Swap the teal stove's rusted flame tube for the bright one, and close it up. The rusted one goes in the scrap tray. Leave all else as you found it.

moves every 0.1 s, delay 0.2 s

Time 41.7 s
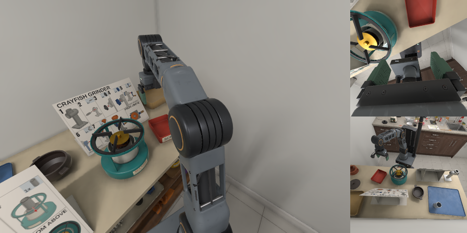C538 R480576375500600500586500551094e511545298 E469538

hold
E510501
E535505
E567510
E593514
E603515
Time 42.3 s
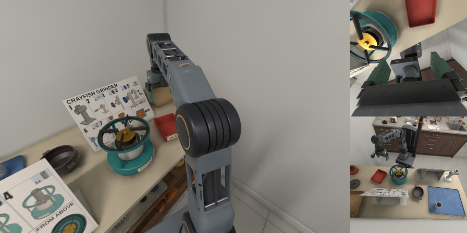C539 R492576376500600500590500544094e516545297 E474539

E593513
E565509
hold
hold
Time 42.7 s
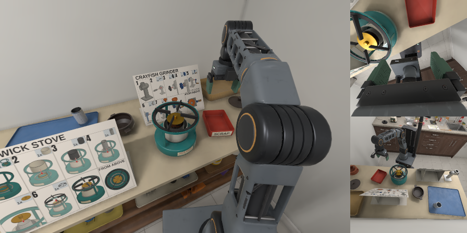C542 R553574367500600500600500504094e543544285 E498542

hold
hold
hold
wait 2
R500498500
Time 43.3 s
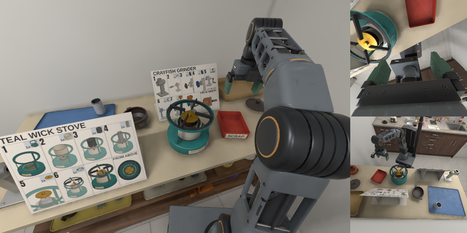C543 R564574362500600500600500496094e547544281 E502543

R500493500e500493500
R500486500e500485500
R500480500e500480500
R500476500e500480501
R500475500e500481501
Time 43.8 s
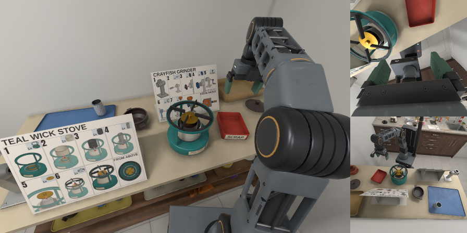C543 R564574362500600500600500496094e547544282 E502543

R500478500e500481501
R500480500e500480500
R500481500e500479500
R500481500e500479500
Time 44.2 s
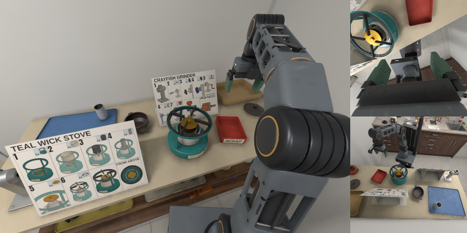C543 R563572362500600500600500496094e547544282 E502543

R500480500e500479500
R500479500e500479500
R500479500e500480500
R500481500e500480500
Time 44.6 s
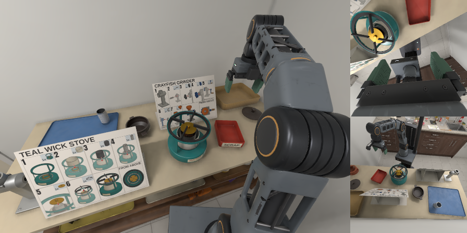C543 R563572362500600500600500496094e547544282 E502543

R500480500e500480500
R500480500e500480500
R500483500e500480499
R500489500e500481498
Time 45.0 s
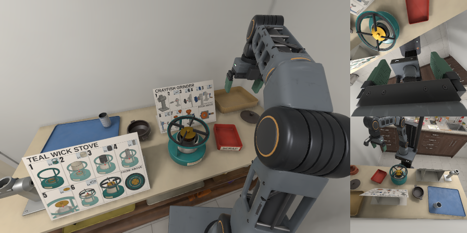C543 R563573362500600500600500496094e547543282 E502543

hold
hold
hold
hold
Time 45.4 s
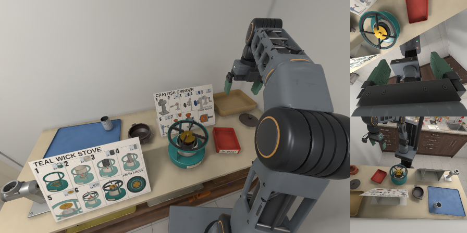C543 R563575362500600500600500496094e547544281 E502543

hold
hold
B493500506
B481500517
B468499529
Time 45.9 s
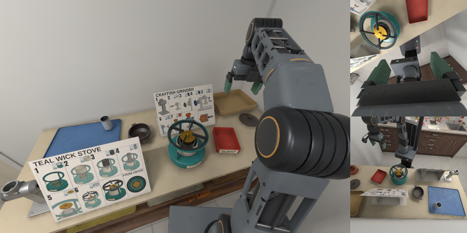C543 R563574362500600500600500496094e547544281 E502543

B457498539
B449498545
B443497550
R500499499 B440497553
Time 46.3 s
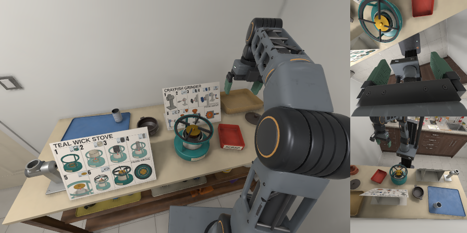C543 R563574362500600500600500496094e547544281 E502543

R499500500 B439497553
B442497549
B448498545
R501500501 B458498536
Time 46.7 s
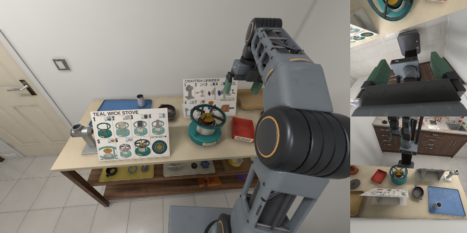C543 R563574363500600500600500496094e547544282 E502543

B469499526
B481499515
R502500501 B493500506
B502500507
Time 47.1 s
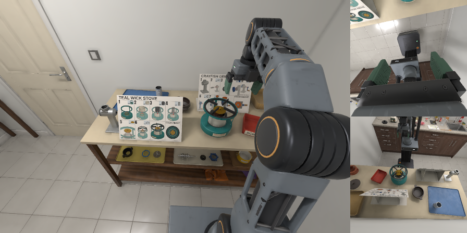C543 R563574363500600500600500496094e547543282 E502543

R500501502 B507500517
B510500530
B513500540
R499500501 B517500549
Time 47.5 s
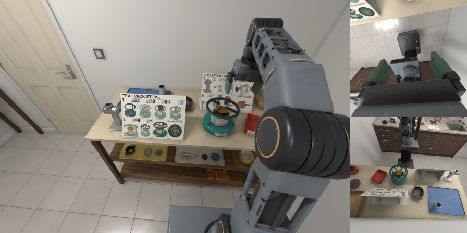C543 R564574362500600500600500496094e547544281 E502543

B520501557
B522501564
B524501570
R499500500 B525502574
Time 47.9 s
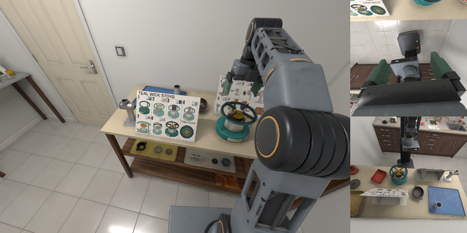C543 R563574363500600500600500496094e547544281 E502543

B526502578
B528502580
B528502580
B527502579
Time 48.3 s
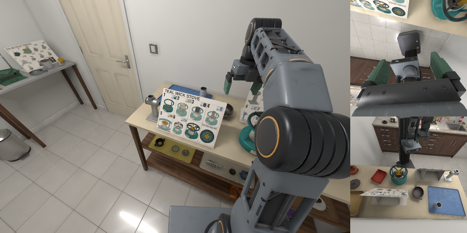C543 R563574363500600500600500496094e547544282 E502543

B526502577
B525502572
B523502566
B521502559
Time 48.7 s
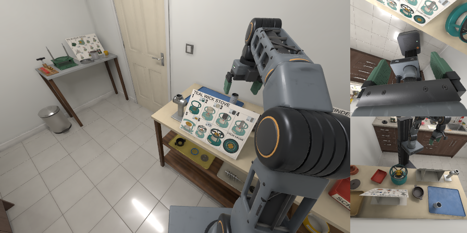C543 R563574363500600500600500496094e547544282 E502543

B518501550
R501500499 B515501541
B511501532
B508501523
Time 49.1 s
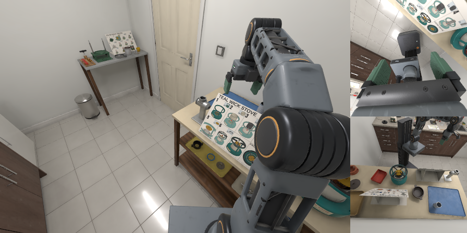C543 R563574363500600500600500496094e547544281 E502543

B505501512
R502499500
hold
hold
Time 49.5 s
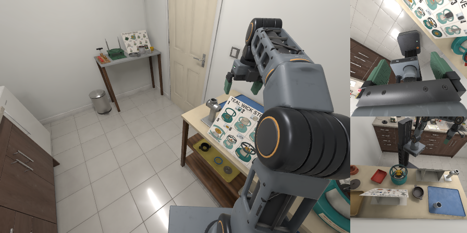C543 R563574362500600500600500496094e547543281 E502543

hold
hold
hold
B500500500
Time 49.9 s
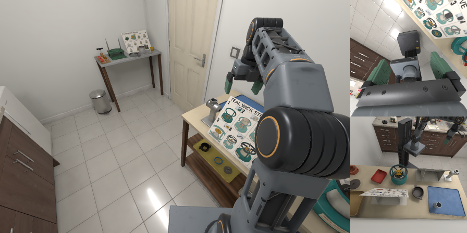C543 R564574362500600500600500496094e547544282 E502543

B502500495
B505500487
B509500475
R501500501 B513500464
B517499454
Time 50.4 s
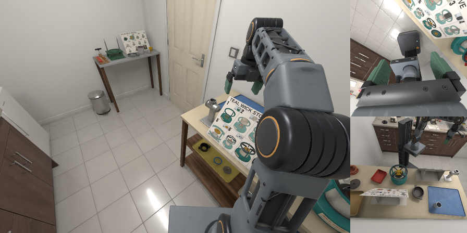C543 R564574362500600500600500496094e547544282 E502543

B520499446
R501501500 B523499439
B525498432
R501500500 B527498425
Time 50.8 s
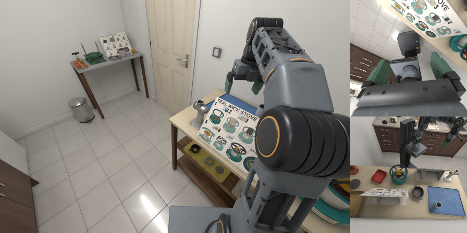C543 R564574362500600500600500496094e547544282 E502543

B529498423
B530497421
B530497418
B530497419
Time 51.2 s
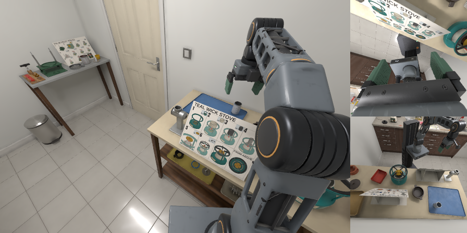C543 R564574362500600500600500496094e547543281 E502543

R501500500 B530497424
B529497426
B527498431
B525498438
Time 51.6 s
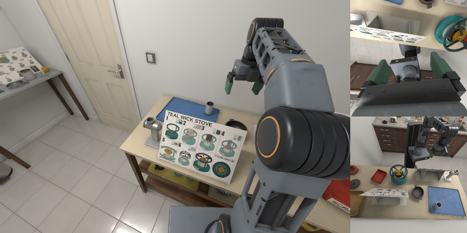C543 R564574362500600500600500496094e547544282 E502543

B522498444
B519498452
B516499462
R499499500 B511499472
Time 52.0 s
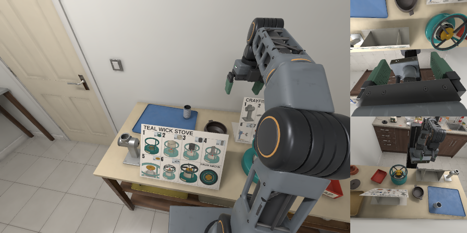C543 R564574362500600500600500496094e547544281 E502543

B507499480
R499500499 B504499489
hold
R499500500
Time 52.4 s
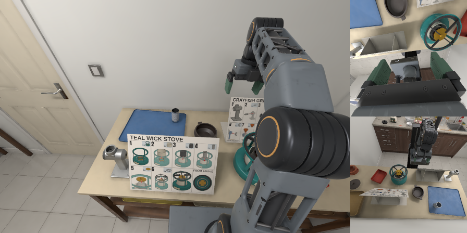C543 R564574362500600500600500496094e547544282 E502543

hold
hold
R501501500500500500460 B500500500
R506506496501502500460
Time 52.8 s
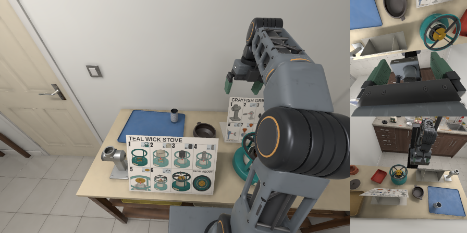C543 R564574362500600500600500496094e547544282 E502543

R514512492503504499460
R523519486505507498460
R529525483507510497460
R531530482508513496460
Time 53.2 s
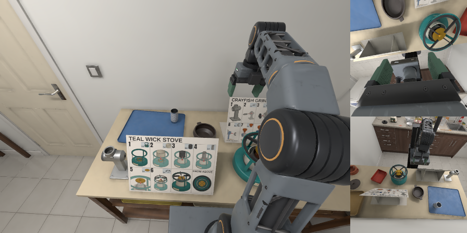C543 R567577361500600502600500493079e547543278 E502543

R532533482509514496467
R531533483510515496500
R530531483510515495500
R532527482510515495500
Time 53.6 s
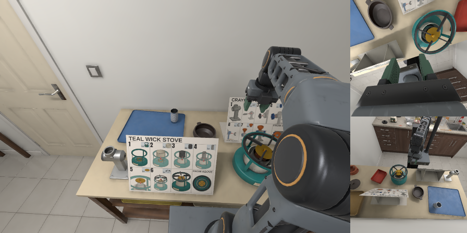C543 R580590353507599513597497475043e546540267 E502543

R533524481510515496500
R533528481510515496500
R530534483509515495500
R523540487508514495500
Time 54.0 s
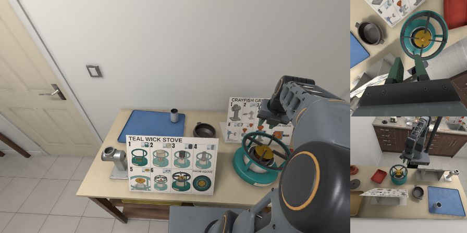C543 R594603345518595526588497452028e544540259 E502543

R515542492508512496500
R507536497506508498500
R503526499503505499500
R501515500
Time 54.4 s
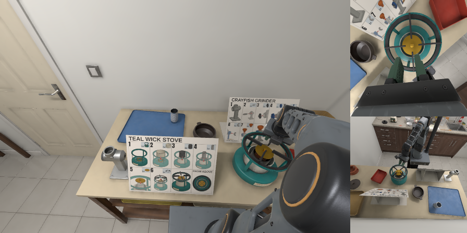C543 R604620339530590533576499435028e544540260 E502543

R500506500
hold
hold
R500500501
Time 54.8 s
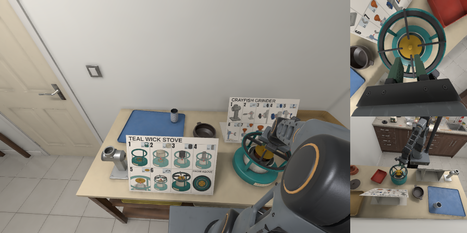C543 R605627338532588534573500431028e546540262 E502543

hold
hold
hold
R501507499
R501514498500501499500
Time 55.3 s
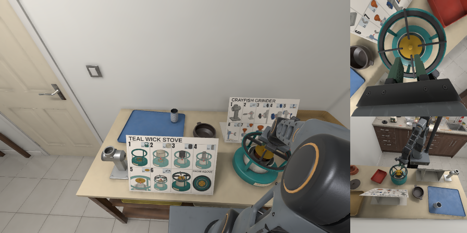C543 R605627338532588534573500431028e546540262 E502543

R501520498
R501524498
R501522499
R500517500500501500472
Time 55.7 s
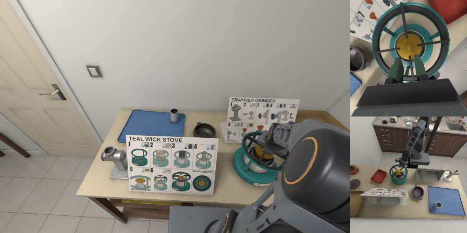C543 R605634338533588534572500431028e548540265 E502543

R500513500
R500510500
R500505500
hold
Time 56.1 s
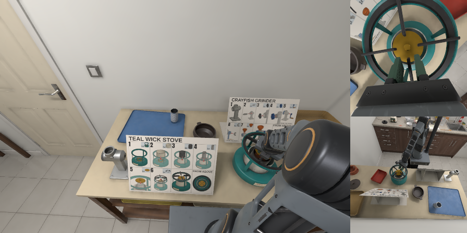C543 R606642337533588534572500430028e551541269 E502543

hold
R500500500
hold
hold
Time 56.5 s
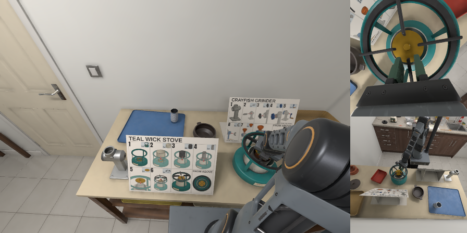C543 R606642337533588534572500430022e552541270 E502543

hold
hold
R500492500
R502485499
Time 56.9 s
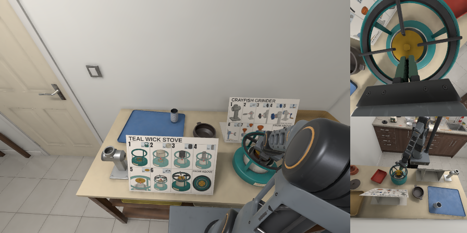C543 R605642337533588534572500430006e552541270 E502543

R511483498
R523485496501501500500
R536488494501502500500
R546490492501502499500
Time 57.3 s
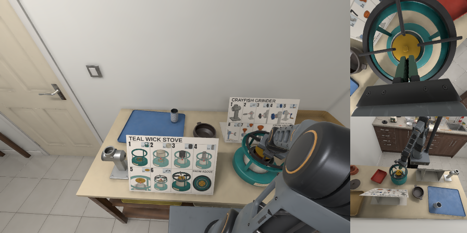C543 R609637337533589533571500430006e551541268 E502543

R552492491500503499500
R554493490500504499500
R554495490501504499500
R553497490501504498500
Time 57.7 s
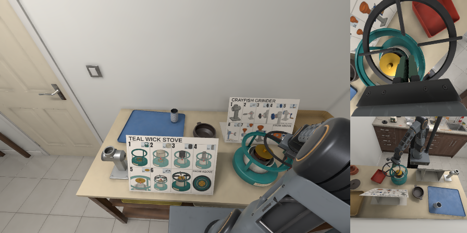C543 R629634333533589532569500427006e557542271 E502543

R554500491500504498500
R554504491500504499500
R553508490501504499500
R552509489501505499500
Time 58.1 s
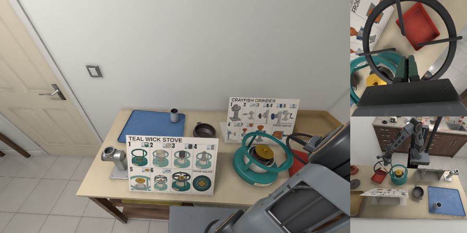C543 R653634329536589530564500424006e570547275 E502543

R552503488500505499500
R552496488500505498500
R552494488500504498500
R553498488501504499500
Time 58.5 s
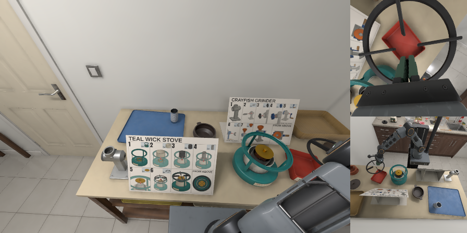C543 R676637324537589527559500419006e585556278 E502543

R552508488501505499500
R548518489500505498500
R540530491500504498500
R531540493501504499500
